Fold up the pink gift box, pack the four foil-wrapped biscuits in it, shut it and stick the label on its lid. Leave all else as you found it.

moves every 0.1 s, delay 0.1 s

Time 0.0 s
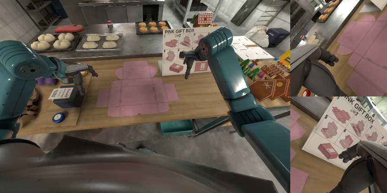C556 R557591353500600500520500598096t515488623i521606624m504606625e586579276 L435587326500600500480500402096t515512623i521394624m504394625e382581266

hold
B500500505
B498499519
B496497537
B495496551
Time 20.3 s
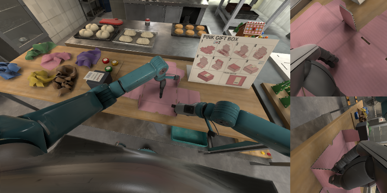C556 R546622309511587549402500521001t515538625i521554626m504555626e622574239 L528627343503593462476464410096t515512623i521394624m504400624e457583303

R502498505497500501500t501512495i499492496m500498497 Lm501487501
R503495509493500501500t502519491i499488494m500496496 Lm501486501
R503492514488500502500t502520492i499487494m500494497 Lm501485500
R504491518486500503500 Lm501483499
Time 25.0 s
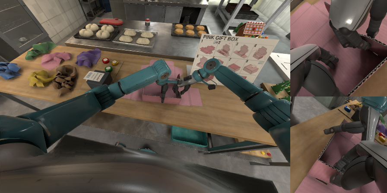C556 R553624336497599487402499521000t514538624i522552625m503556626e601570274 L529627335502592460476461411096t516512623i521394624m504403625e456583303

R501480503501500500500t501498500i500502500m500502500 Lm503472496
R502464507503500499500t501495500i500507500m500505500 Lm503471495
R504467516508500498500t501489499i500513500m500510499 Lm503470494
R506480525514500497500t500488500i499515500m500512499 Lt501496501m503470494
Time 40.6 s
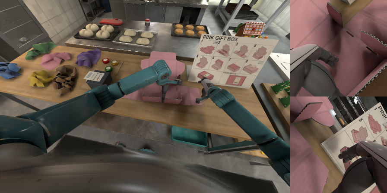C556 R594628347519593532507466594096t513488623i521606624m504607625e611588241 L530627335503592462475463410096t516509622i521394624m504394625e455584303

R508500501502500519500t501500500
R509501502502500519500t498500500
R508501502502500519500
R508501501502500519500
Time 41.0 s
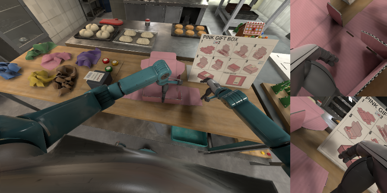C556 R596627346493593535516466593096t517488623i521606624m504607625e615585238 L530627335503592462475463410096t516508622i521394624m504394625e455584303

R508502501502500519500t499500500
R507503502502500519500
R506504502502500519500 Lm500478495
R504503501502500515500
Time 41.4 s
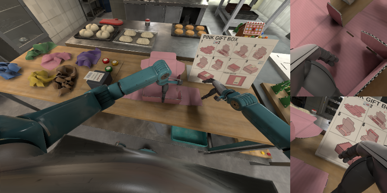C556 R597627346468586539525468591096t515488623i521606624m504607625e619580236 L530627335503592462475463410096t516508622i521394624m504394625e455584303

R504502501501500511500
R503503501500500509500e507487505
R504502502500500509500e504493503 Lt501499500
R504502502501501511500e496507499
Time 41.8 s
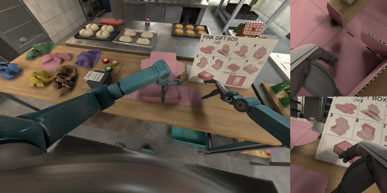C556 R598627346453578541531471591096t515488623i521606624m504607625e623574238 L530627335503592462475463410096t515508622i521394624m504394625e455584303

R504501503501501514500e488521494
R502498502502500515500e485525493 Lt501500500
R500493501502499513500
R496487503500498509500
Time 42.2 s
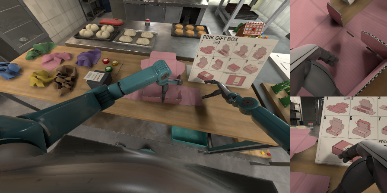C556 R599626346440567543536476590096t515488623i521606624m504607625e619580236 L530627335503592462475464410096t516508622i521394624m504394625e455584303

R488483506496495505500
R481480509493492502500
R475480510490489500500
R478485508490490499500
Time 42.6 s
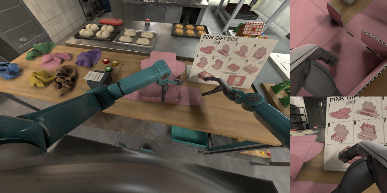C556 R594618347431563536532482593096t515488623i521606624m504607625e621577239 L530627335503592462475463410096t516508622i521394624m504394625e455584303

R489493505 Lm500477494
hold
hold
hold
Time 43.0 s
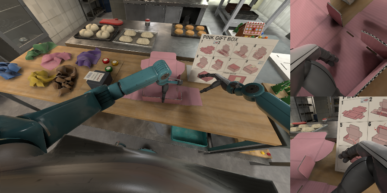C556 R588614349429566524524490597096t515488623i521606624m504607625e622572244 L530627335503592462475463410096t516508622i521394624m504394625e455584303

hold
hold
hold
hold
hold
hold
Lt501499500
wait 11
Lt502500501
hold
hold
Lt501498500
hold
hold
hold
Lm501478495
hold
hold
hold
hold
hold
Lm500478495
hold
hold
hold
hold
hold
hold
hold
hold
hold
Lt500499501
hold
hold
Lt500498500
R503502502500500497500
R507503502501502490500
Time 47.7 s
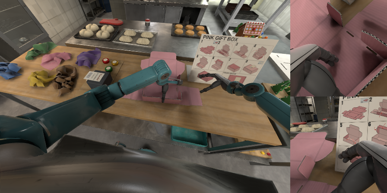C556 R588614348429566524524490597096t515488623i521606624m504607625e622572244 L530627335503592462475463410096t516510622i521394624m504394625e455584303

R511503502502503484500
R513503501503504482500
R513503501503503482500
R511503501503503482500 Lm499478494
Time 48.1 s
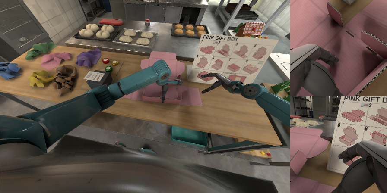C556 R592615348445578528525483595096t515488623i521606624m504607625e625566243 L530627335503592462475463410096t516509622i521394624m504394625e455584303

R510505502503503481500
R509506502503503481500
R508507502502502481500e497508498 Lm500478495
R506508502501502481500
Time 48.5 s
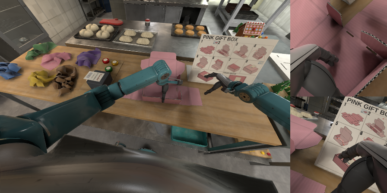C556 R597617348469589534522472593096t515488623i521606624m504607625e625567241 L530627335503592461475463410096t516509622i521394624m504394625e455584303

R503510503500502481500 Lt501499500
R500511503499501481500
R497513503498501481500
R495514503498500481500
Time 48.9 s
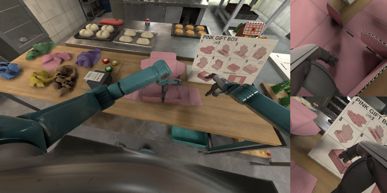C556 R599620348495594535516466593096t515488623i521606624m504607625e623571242 L530627335503592461475463410096t516508622i521394624m504394625e455584303

R494515503498500481500 Lm500479496
R494516503497500481500
R494515503498500484500
R495514503499500490500
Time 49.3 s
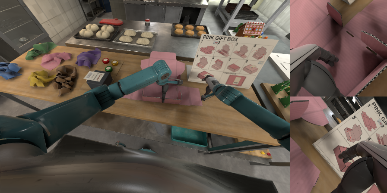C556 R598626349521592532507466594096t515488623i521606624m504607625e618577246 L530627335503592462475463410096t516508622i521394624m504394625e455584303

R495512502499500495500
R493508503499500498500
R492506503
R492505503500500503500
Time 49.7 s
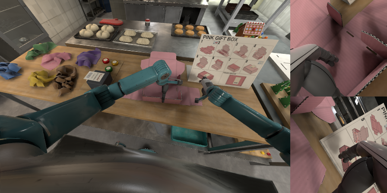C556 R596629349530590531503467594096t512488623i521606624m504607625e615580248 L530627335503592462475464410096t516509622i521394624m504394625e456584303

R494504503501500508500t506500501e502499499
R500504502502500514500t507500501 Lm500478495
R505503501502500518500t508500501
R506504500502500520500t509500501
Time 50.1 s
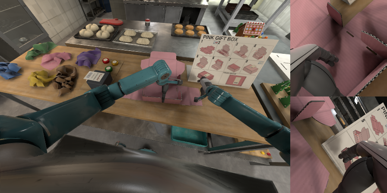C556 R594629349522592532506466594096t510487622i521606624m504607625e616579248 L530627335503592462475464410096t516508622i521394624m504394625e456584303

R506504501503500520500t509500501
R506504501503501521500
R506503501503501520500t509500500
R506501501503500519500
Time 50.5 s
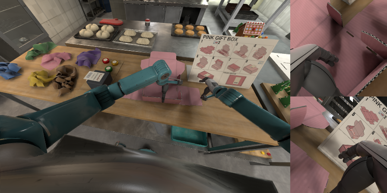C556 R596629349496594535515466593096t514488623i521606624m504607625e619577243 L530627335503592462475464410096t516508622i521394624m504394625e455584303

R505500502503500519500
R505499502503501520500t510499500
R504499502502501517500t509499500
R501499503501501510500
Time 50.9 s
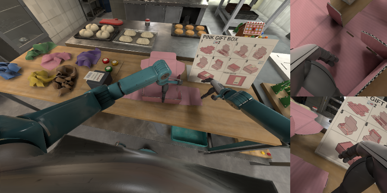C556 R597628348473588538524468592096t514488623i521606624m504607625e622574241 L530627335503592462475464410096t516508622i521394624m504394625e455583303

Rt510499500 Lm501477494
hold
R498501503t509499500
hold
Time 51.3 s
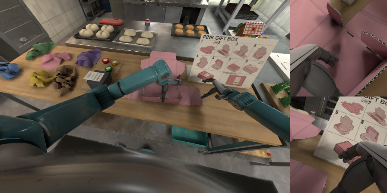C556 R598628348466586539526469591096t515488623i521606624m504607625e623572241 L530627335503592462475463410096t516508622i521394624m504394625e455584303

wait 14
Lm501476494
hold
hold
hold
hold
hold
Rt508498500
hold
Lm501476493
hold
R498501502501501505500
R500501502502500513500t507498500
R502502502502500519500
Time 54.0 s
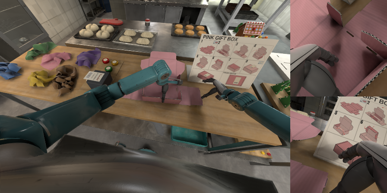C556 R598628348463584540527469591096t514488623i521606624m504607625e623572241 L530627335503592462475463410096t516508622i521394624m504394625e455584303

R503501503502501520500t509498499
R504501503502502521500
R504500503502502521500t510498500 Lm501477494
R502497503502501520500t511498500
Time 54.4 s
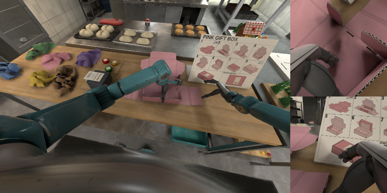C556 R600627348442570542535474590096t515488623i521606624m504607625e625563246 L530627335503592462476463410096t516508622i521394624m504394625e455583303

R499493504501500519500t511498500
R494488505499498517500t509499500
R489482507497495511500t506499500
R484478508496494505500 Lm501477495
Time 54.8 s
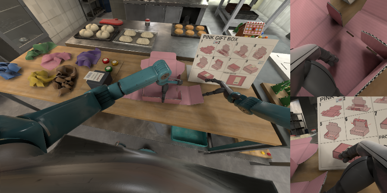C556 R599623348426554540537483591096t521487623i521606624m504607625e624560251 L530627335503592462476463410096t516508622i521394624m504394625e455584303

R480477508495494500500
R478478507494494496500t501500500 Lm500478495
R475479508494494493500t498500500
R478484507495495493500t497500500
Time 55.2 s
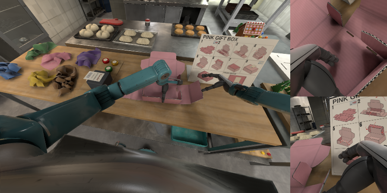C556 R591613350424559528527489596096t522487623i521606624m504607625e625550255 L530627335503592462475463410096t516508622i521394624m504394625e455583303

R487493505497498496500t497500500
R496499503t497500500
hold
Rt499501500
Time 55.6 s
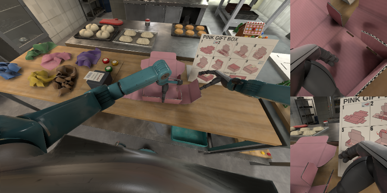C556 R586610351427564524524491597096t516487623i521606624m504607625e624544258 L530627335503592462475463410096t516508622i521394624m504394625e455583303

hold
hold
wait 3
Rt502501500
hold
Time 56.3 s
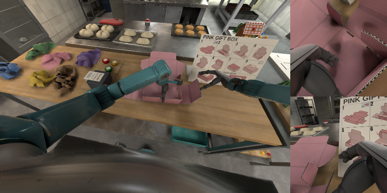C556 R586610351427564524524491597096t514487622i521606624m504607625e624544258 L530627335503592462475463410096t516508622i521394624m504394625e455583303

Rt502502500
Rt502503501
Rt502504501
Rt502504501 Lm501478495
Rt502505501
Rt502505501
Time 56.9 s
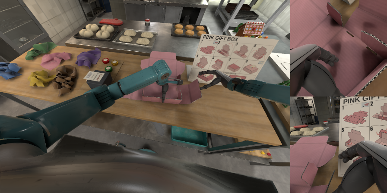C556 R586610351427564524524491597096t515489623i521606624m504607625e624544258 L530627335503592462475463410096t516508622i521394624m504394625e455584303

Rt502503501
Rt501501500
Rt499498500
Rt498496500
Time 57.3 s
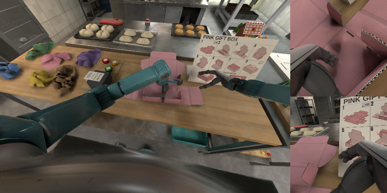C556 R586610351427563524524491597096t517493623i521606624m504607625e624544258 L530627335503592462475463410096t516508622i521394624m504394625e455583303

hold
Rt499498500 Lm500478495
hold
hold
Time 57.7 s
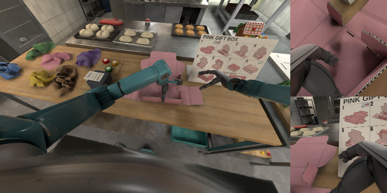C556 R586610351427563524524491597096t515488623i521606624m504607625e624544257 L530627335503592462475463410096t516508622i521394624m504394625e455583303

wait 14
Lm500479495
hold
hold
hold
Lt500499500
hold
R503504502
R517512499502503501500
R532522495505505503500
R540528492506507504500
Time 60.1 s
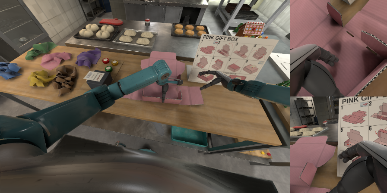C556 R589611350427563526525490596096t515488623i521606624m504607625e625546256 L530627335503592462475463410096t516508622i521394624m504394625e456583303

R537530493506507504500
R525537496505506504500 Lm500479495
R512541499504505505500
R499530501
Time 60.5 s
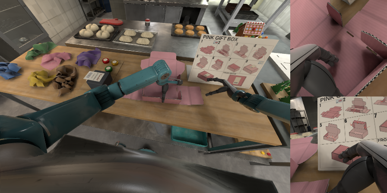C556 R603623347426556538535483592096t515488623i521606624m504607625e624559252 L530627335503592462475464410096t516508622i521394624m504394625e455584303

R491514503
R488505504
R489502503
R492497503
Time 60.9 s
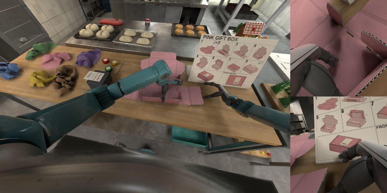C556 R600631347426553541537482591096t515488623i521606624m504607625e621566253 L530627335503592462475464410096t516508622i521394624m504394625e455583303

R496492503
R496486503499499499500
R494482504497497498500
R490479506495495497500
